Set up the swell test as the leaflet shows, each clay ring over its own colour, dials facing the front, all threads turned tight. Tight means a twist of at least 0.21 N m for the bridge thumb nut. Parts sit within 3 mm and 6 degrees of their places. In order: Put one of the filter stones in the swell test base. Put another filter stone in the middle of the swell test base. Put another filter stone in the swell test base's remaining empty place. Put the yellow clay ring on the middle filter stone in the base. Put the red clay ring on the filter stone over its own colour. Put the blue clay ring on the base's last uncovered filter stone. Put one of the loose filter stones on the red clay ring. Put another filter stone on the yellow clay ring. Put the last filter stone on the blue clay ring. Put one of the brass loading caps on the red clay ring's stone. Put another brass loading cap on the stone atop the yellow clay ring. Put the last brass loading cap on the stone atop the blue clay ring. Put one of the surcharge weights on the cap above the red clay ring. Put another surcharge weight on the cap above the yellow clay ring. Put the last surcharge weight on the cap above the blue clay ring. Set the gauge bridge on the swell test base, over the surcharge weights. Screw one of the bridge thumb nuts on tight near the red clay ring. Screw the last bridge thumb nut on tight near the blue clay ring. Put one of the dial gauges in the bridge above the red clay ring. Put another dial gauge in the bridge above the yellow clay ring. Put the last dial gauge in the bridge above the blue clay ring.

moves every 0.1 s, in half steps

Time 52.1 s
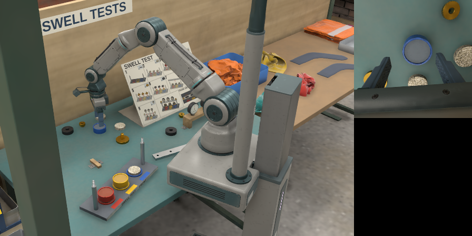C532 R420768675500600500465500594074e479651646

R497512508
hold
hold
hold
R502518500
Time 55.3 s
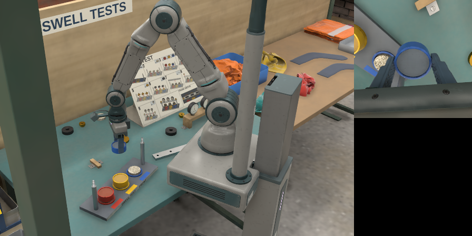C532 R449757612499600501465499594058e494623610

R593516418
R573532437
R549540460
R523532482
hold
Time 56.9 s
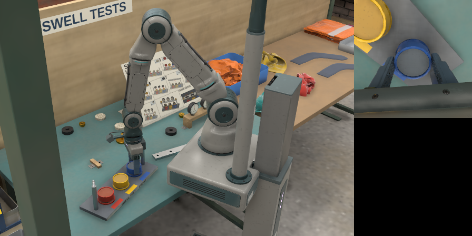C532 R464771598500600500465500594069e486628600

hold
hold
hold
hold
R500500500500500500478
hold
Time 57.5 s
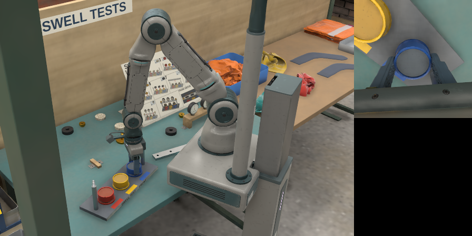C532 R464772598500600500465500594057e486628600

hold
hold
R502500500
hold
R502500500500500500511
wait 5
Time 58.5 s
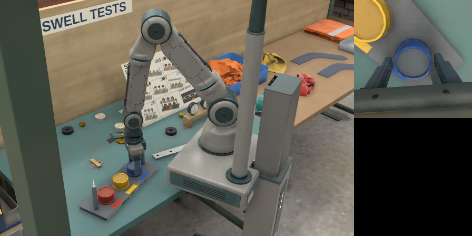C532 R464772598500600500465500594069e486628600

R500470502
R495440506
R477424534
R458432566
R438458592
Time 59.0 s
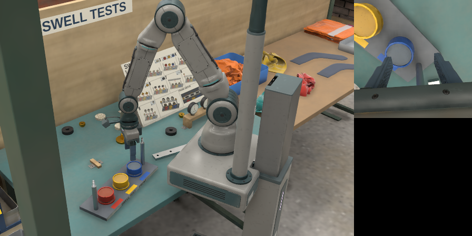C532 R459758606500600500465500594069e497620606

R431486602
R433506610
R438514614500500500497
R448514619502500500497
R456514622
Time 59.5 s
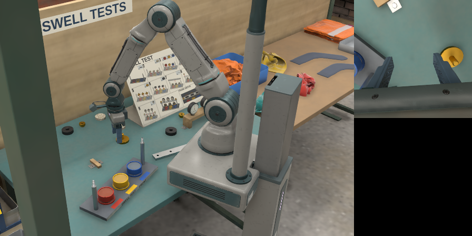C532 R444759635501600500465500594066e492626623

R469514625
R479516626
R491516629500500502500
R499516629
R505522626
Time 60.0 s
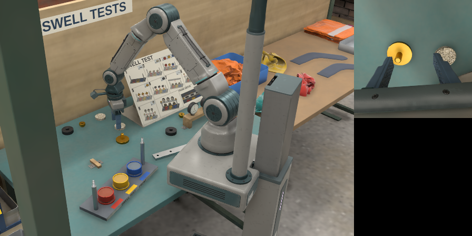C532 R440763667500600500465500594066e490635641

R506530618
R504542590
R503546556
R500534522
hold
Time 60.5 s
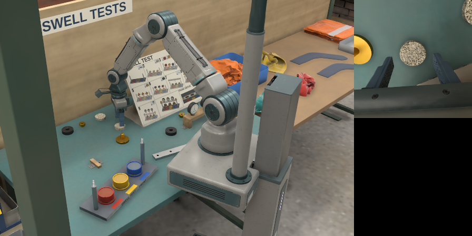C532 R441772683500600500465500594066e489646653

hold
hold
hold
R500514500
R500526502
R500534502
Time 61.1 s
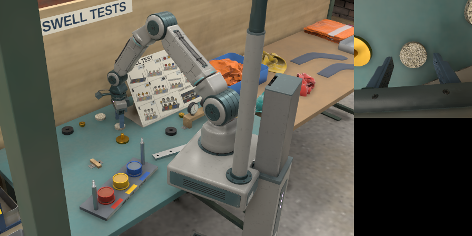C532 R441775683500600501465499594066e488647654

R500530500
R502518498
R500506500
hold
R500500500500500500472
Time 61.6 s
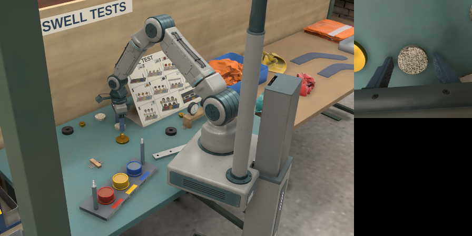C532 R441779683500600501465499594066e487650655

hold
hold
hold
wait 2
R499472492
R500446478e511458469
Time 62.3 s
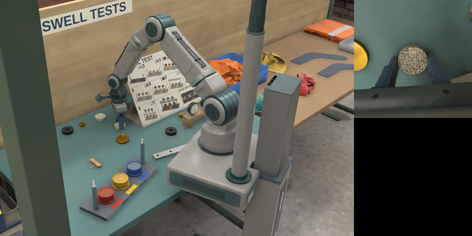C532 R441776682500600501465499594047e487649654

R501430444
R504436407
R502450381
R501464371
R501478369
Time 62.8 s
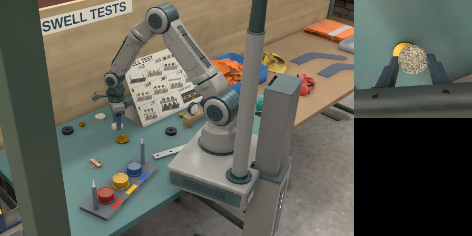C532 R441763657500600501465499594047e490634638

R503484369
R503486369
R503486369
R502486367
R502486367
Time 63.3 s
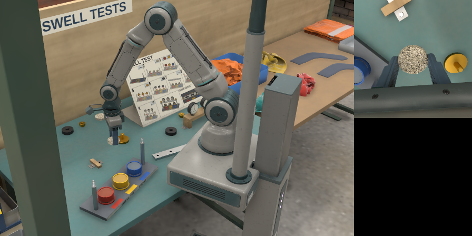C532 R442760627500600501465499594047e489627619

R500486367
R501488369
R503488369
R503486369
R502486367
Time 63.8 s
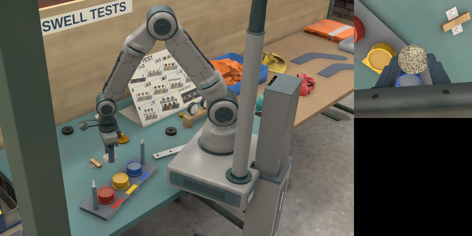C532 R442756591500600501465499594047e490624600

R500490367
R503498369
R501508375
R501522402
R500532432
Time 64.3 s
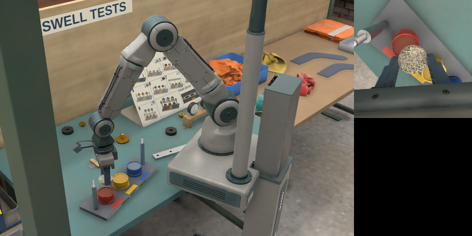C532 R442757563500600501465499594047e489627584

R501526468
hold
hold
R500498502
hold
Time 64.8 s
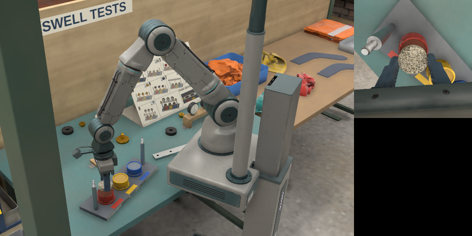C532 R442760558500600500465499594047e487629581

R500506500
R500520502
R498530502
R498530500
R500522500
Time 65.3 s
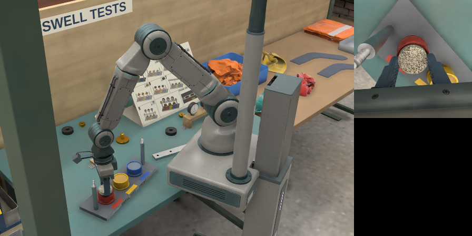C532 R442766558500600501465499594047e484632579

R502514500
R500508500500500500512
hold
hold
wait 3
R499472506
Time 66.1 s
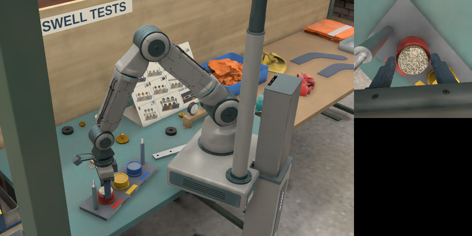C532 R442767558500600501465499594059e483634579

R498444518
R491432555500504500500
R484446592500506500500
R478468616500508500500
R477488624500508500503
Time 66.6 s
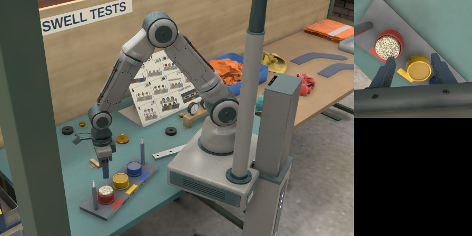C532 R439755574499600500468499595059e489626590

R477502626500510500500
R475508629500510500500
R477510628500510500500
R477510626500508500500
R477510626500508500500
